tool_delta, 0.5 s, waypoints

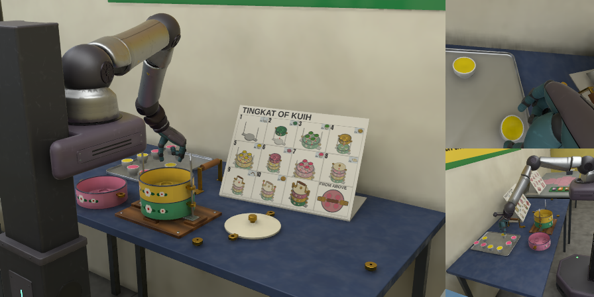R -188 600 1813, -20 97 16, 94 14 31, 32, tips 15 15 124, 15 79 125, 6 43 75, -10 40 66, -21 39 59. Base. Camera 659, 0 30 95, 100 1 0

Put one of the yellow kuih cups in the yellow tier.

R495503526500500500501t500499500i500500500m500500500r500500500l500500500
